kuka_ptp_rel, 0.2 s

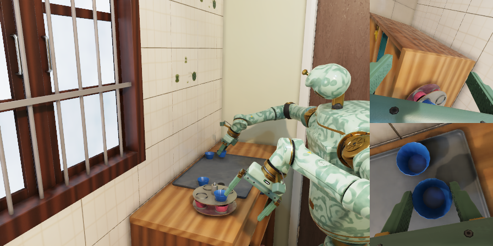R joints 81 84 -81 106 -138 70 32, 519 -506 52, 47 -18 -86, -35 -94 0, 54. L joints 57 83 -35 141 98 -92 166, 441 313 164, 56 -8 -82, 82 -12 57, 110. Torso joints 262. Base. Camera 505 1149 609, 13 -96 -23, -99 -13 -1

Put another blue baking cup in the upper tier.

R: PTP_REL {A1 1.99, A2 -0.85, A3 1.82, A4 2.90, A5 0.29, A6 4.27, A7 -3.57}
R: GRIP(51.4)
L: PTP_REL {A1 0.00, A2 -0.07, A3 -0.02, A4 -0.08, A5 -0.01, A6 -0.03, A7 -0.04}
